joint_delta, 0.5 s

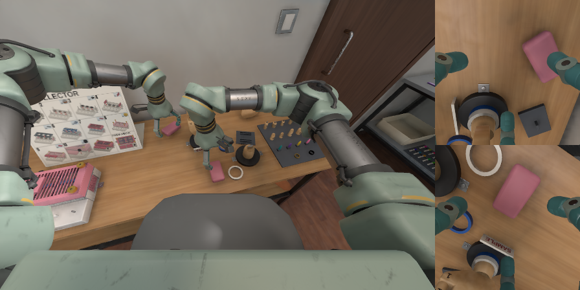R joints 87 7 -88 106 -138 126 130, 408 13 141, 3 -14 -99, -24 96 -15, 92, tips 0 -54 147, 47 27 147, -46 27 147. L joints 107 32 -124 88 -106 80 79, 576 238 123, 10 11 -99, 65 75 15, 91, tips 0 54 146, 46 -27 147, -47 -27 147. Torso joints 342. Base. Head 0 52. Camera 101 2 589, 61 0 -79, 0 -100 0

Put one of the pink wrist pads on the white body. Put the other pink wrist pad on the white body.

R500500500501500500501501t500500500i500501500m499500500 L405405516224553496331501t500500500i500500500m500500500 B500500500
